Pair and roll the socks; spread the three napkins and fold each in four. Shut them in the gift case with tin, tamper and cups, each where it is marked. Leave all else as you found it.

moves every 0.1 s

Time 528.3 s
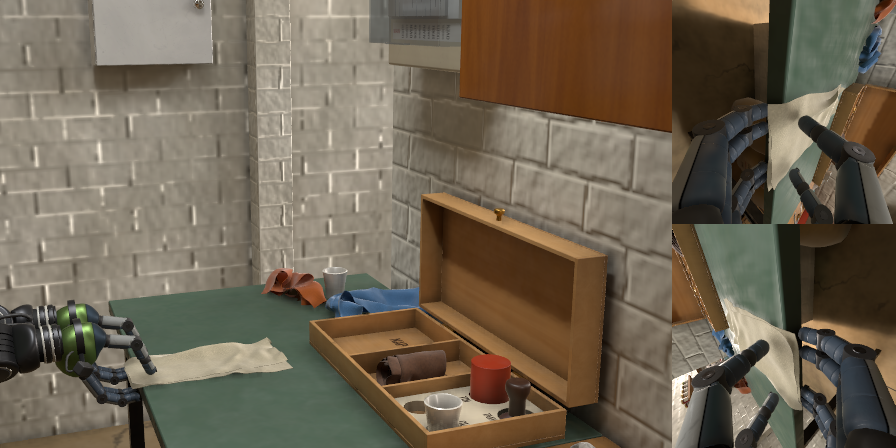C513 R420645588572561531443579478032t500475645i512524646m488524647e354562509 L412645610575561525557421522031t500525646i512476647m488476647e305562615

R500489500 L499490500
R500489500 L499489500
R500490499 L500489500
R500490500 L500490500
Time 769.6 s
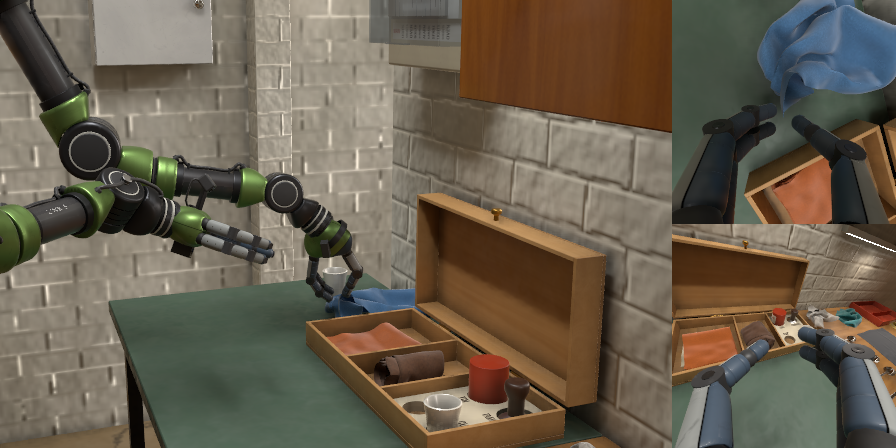C513 R473586574594529485494471404032t500475645i512524647m488524647e385558487 L502629658515595527598489486016t500517646i512484647m488484647e395554626

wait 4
R499500500
hold
hold
hold
L500503501
L500508502
L500513504
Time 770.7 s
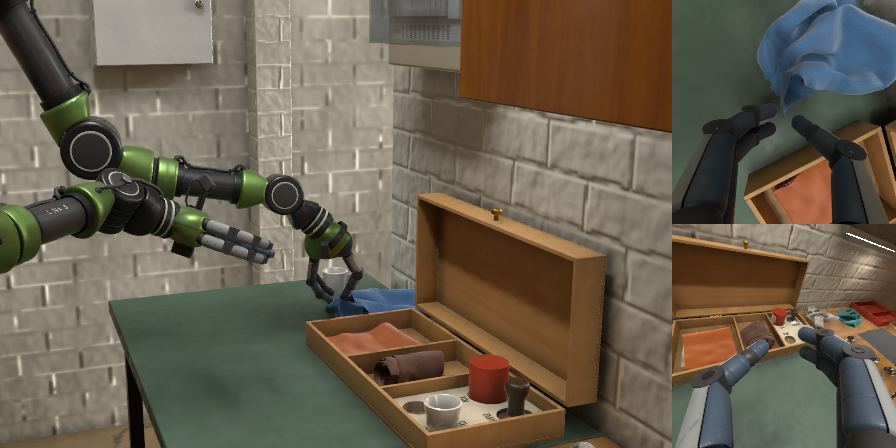C513 R473586574595529485494471404032t500475645i512524647m488524647e385558487 L502630658515595527598489486016t500517646i512484647m488484647e396554626

L500517504
L501517504
L501517504
L502514504
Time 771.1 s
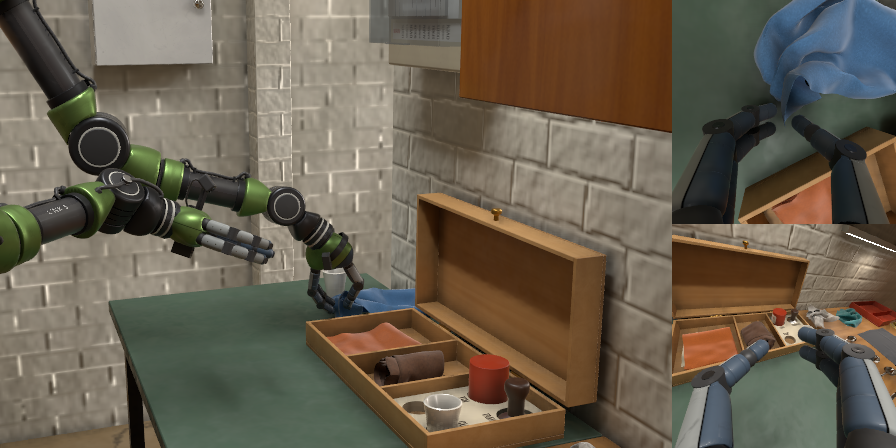C513 R473587574594529485494471404032t500475645i512524647m488524647e385558487 L503636660515595527598489485016t500517646i512484647m488484647e399552628

L501512503
L500509503
L500506502
L500504501
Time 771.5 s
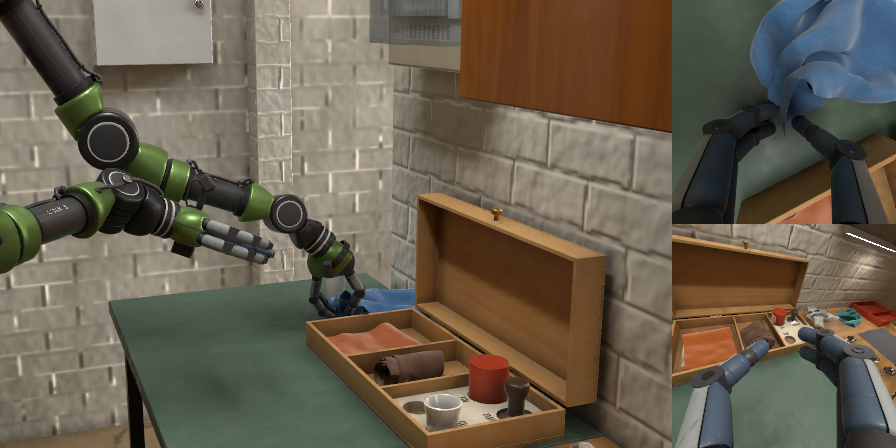C513 R473586574594529485494471404032t500475645i512524647m488524647e385558487 L503639661515595527598489486016t500517646i512484647m488484647e402550629

L500502501
hold
L499500500
hold
hold
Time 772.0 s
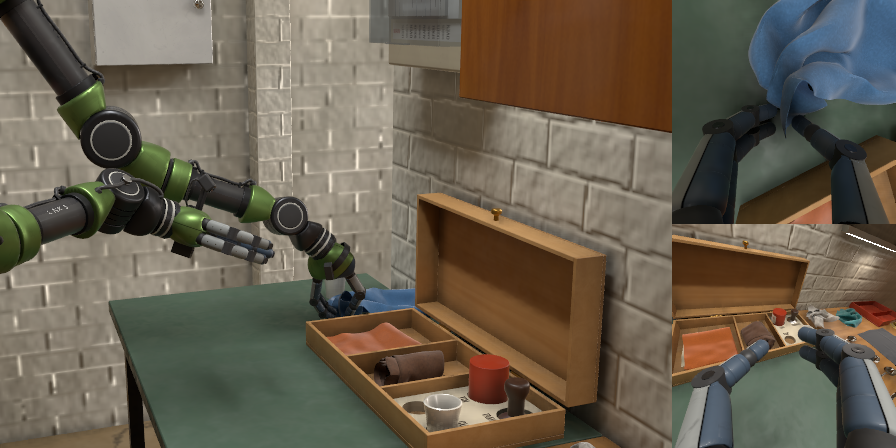C513 R473586574594529485494471404032t500475645i512524647m488524647e385558487 L503640661515595527598489486016t500517646i512484647m488484647e403549629

hold
Lt500494500i500506500m500505500
L500499500
Lt500494500i500506500m500505500
L501499499t500494500i500506500m500505500
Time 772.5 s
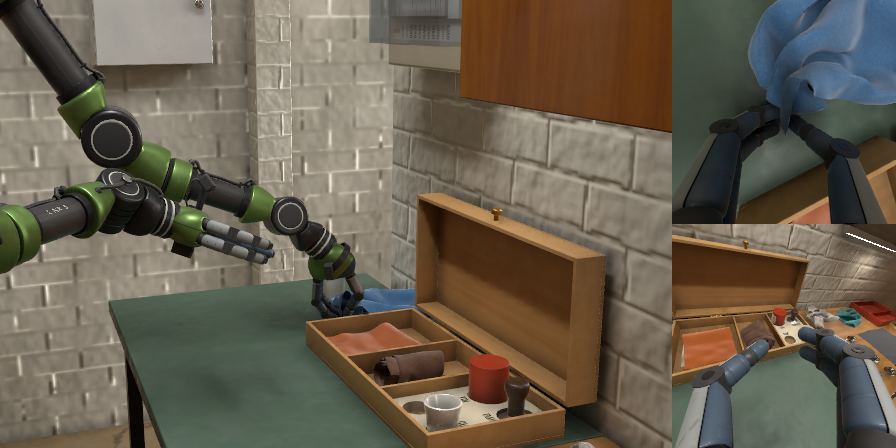C513 R473586574594529485494471404032t500475645i512524647m488524647e385558487 L504640661515595527598489486005t500511646i512489647m488489647e404549629

Lt500494500i500506500m500505500
Lt500494500i500506500m500505500
Lt500494500i500506500m500506500
Lt500494499i500507499m500506499
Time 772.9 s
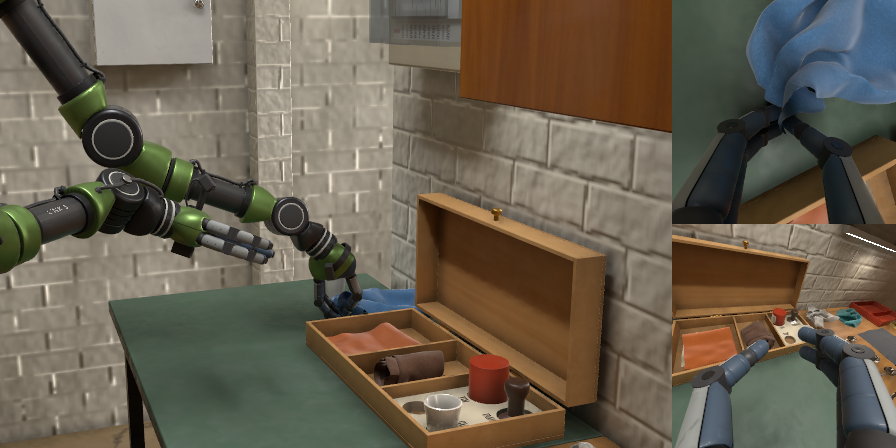C513 R473586574594529485494471404032t500475645i512524647m488524647e385558487 L504640661515595527598489485000t500507647i512494648m488493648e404549629

Lm500507500
Lt500492496i500508496m500506497
Lt500482491i500515493m500513494
Lt500474484i500522488m500519489
Lt500473484i500523488m500521489
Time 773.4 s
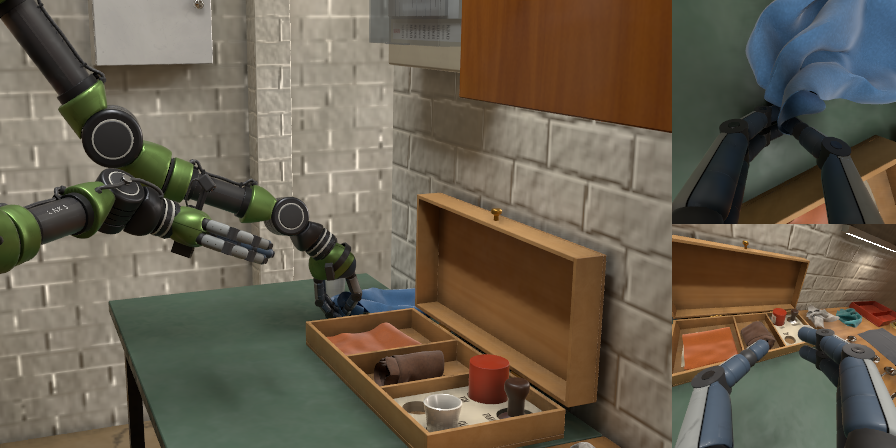C513 R473586574594529485494471404032t500475645i512524647m488524647e385558487 L504640661515595527598489485000t500505646i512495648m488496647e404549629

Lt500474484m500520489
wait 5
L500498500
hold
hold
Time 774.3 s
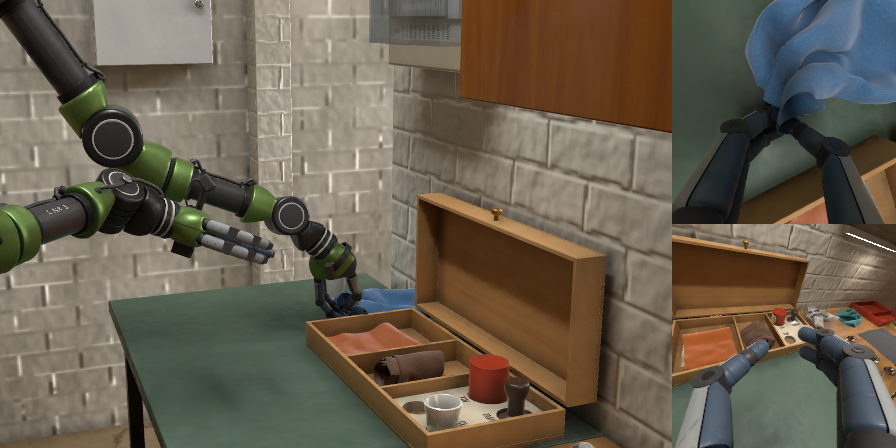C513 R473586574594529485494471404032t500475645i512524647m488524647e385558487 L504640661515595527598489486000t500504646i512496648m488496647e404549629

hold
hold
hold
hold
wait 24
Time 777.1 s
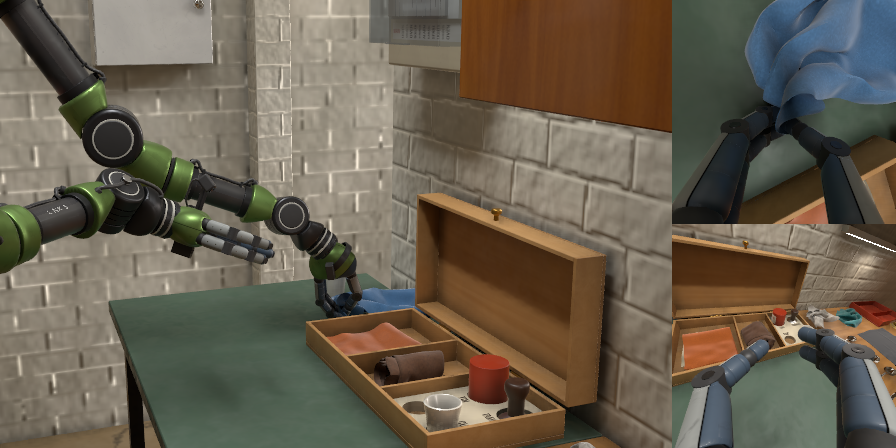C513 R473586574594529485494471404032t500475645i512524647m488524647e385558487 L504640661515595527598489486000t500504646i512496648m488496647e404549629

hold
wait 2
L498496500
L498491499
L497485499
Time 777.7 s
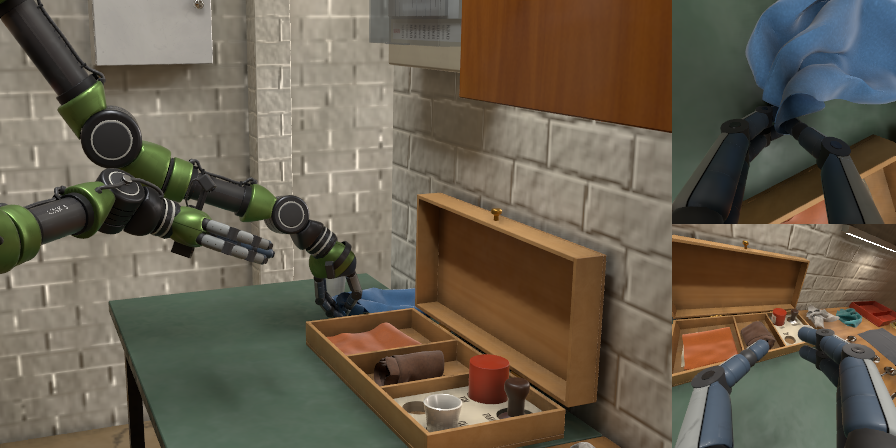C513 R473587574594529485494471404032t500475645i512524647m488524647e385558487 L504639661515595527598489486000t500504646i512496648m488496647e403550629

L497479499500501499500
L497473499500503499500
L496468499500504499500
L495466498501505500500
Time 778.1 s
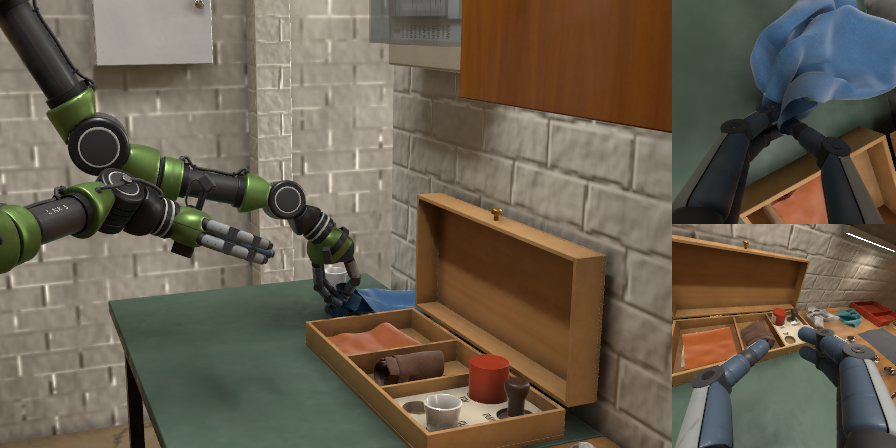C513 R473586574594529485494471404032t500475645i512524647m488524647e385558487 L503631661517595527598488483000t500504646i512496648m488496647e397553628

L495465498502506500500
L495465497502508500500
L494464497503509500500
L494465497504512500500
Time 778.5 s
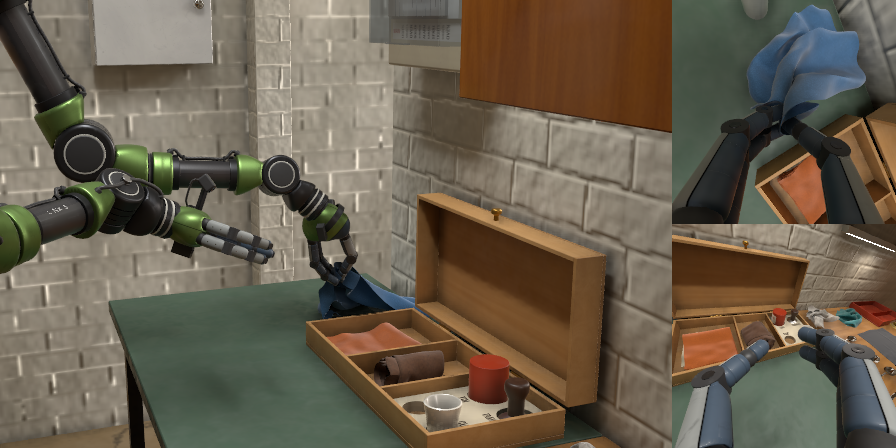C513 R473587574594529485494471404032t500475645i512524647m488524647e385558487 L502619660519594528596488475000t500504646i512497647m488496647e392555626

L493465497505514501500
L493466496506517501500
L493466496507519502500
L493468495508520502500
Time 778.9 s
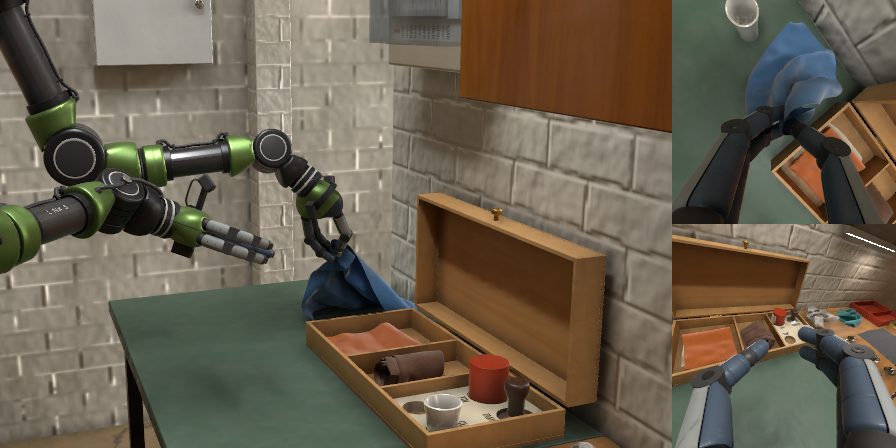C513 R473586574595529485494471404032t500475645i512524647m488524647e385558487 L500608659524592530590491457000t500504646i512497647m488496647e388557626

L493469495508520502500
L493471495509520502500
L493472495509520502500
L493473496510520502500
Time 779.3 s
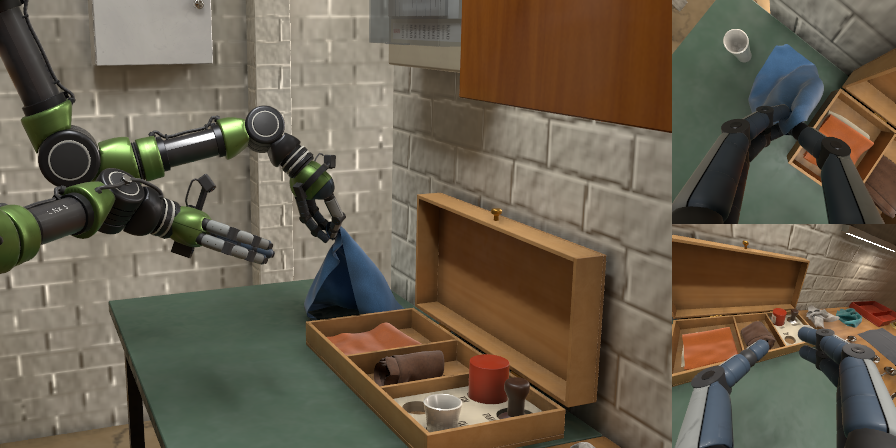C513 R473586574594529485494471404032t500475645i512524647m488524647e385558487 L498598657529590533577499436000t500504646i512497647m488496647e386558626

L493472495510519503500
L492472495510519503500
L493472495510518502500
L494480496507513501500
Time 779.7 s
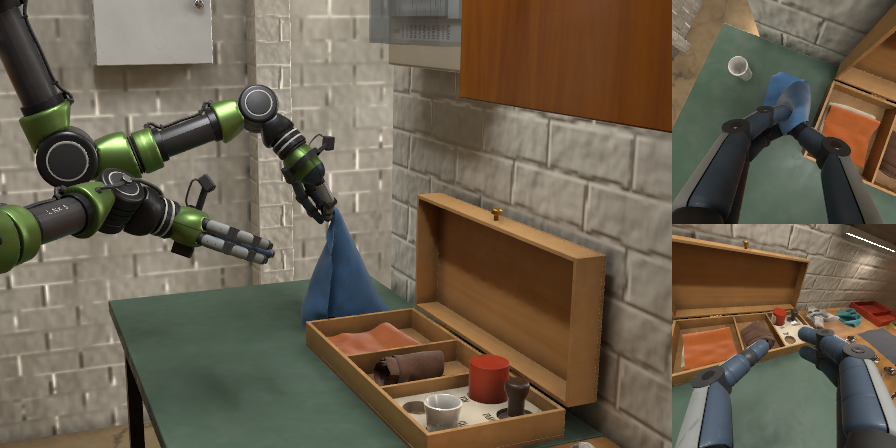C513 R473586574594529485494471404032t500475645i512524647m488524647e385558487 L496589656535586537561509421000t500504646i512498647m488496647e385558625

L497489498
hold
hold
hold
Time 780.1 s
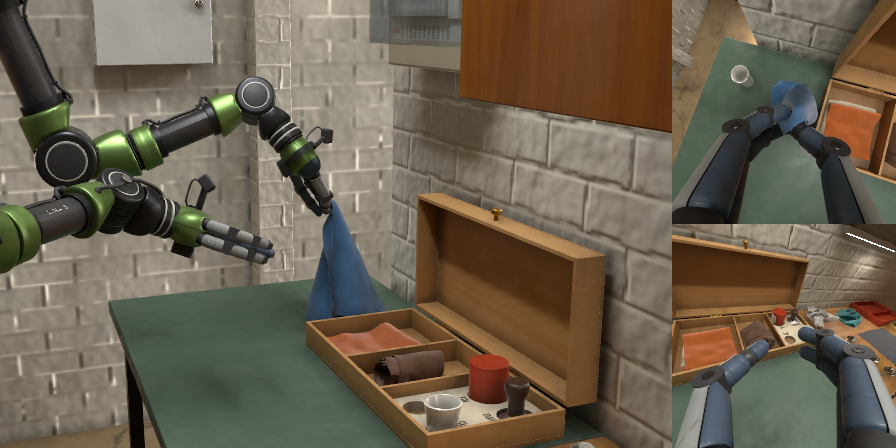C513 R473586574594529485494471404032t500475645i512524647m488524647e385558487 L495586656537585537556512418000t500504646i512498647m488496647e385558625

hold
hold
hold
hold
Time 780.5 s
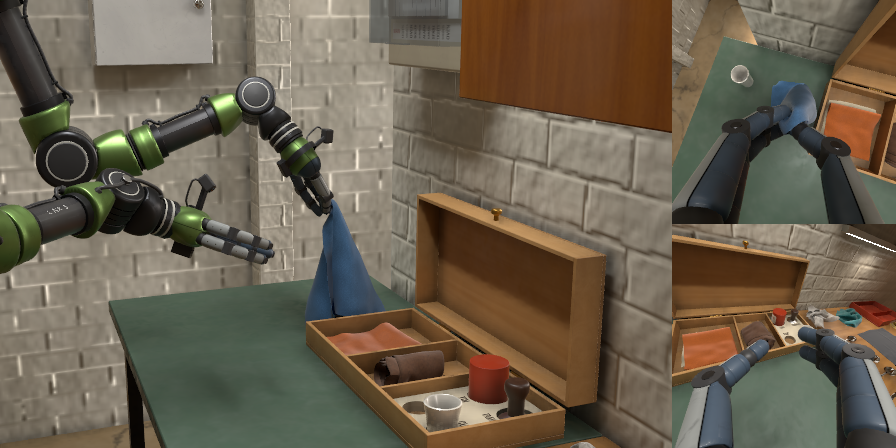C513 R473586574594529485494471404032t500475645i512524647m488524647e385558487 L495586656536585537556512418000t500504646i512498647m488496647e385558625

hold
hold
hold
hold
